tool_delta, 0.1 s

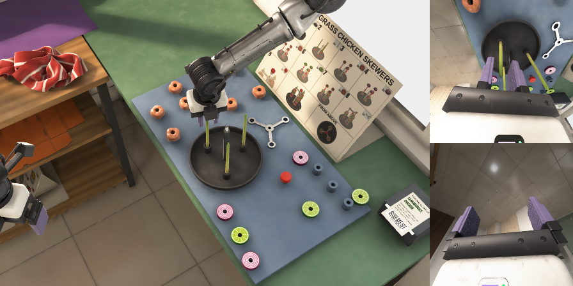R -372 823 371, 0 100 0, 99 0 -13, 94. L -21 1037 765, -1 100 6, 97 0 26, 29. Base. Camera 1219, 0 84 55, 100 0 0

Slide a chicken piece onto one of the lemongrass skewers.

R500500500 L523498468502515489530 B500500500
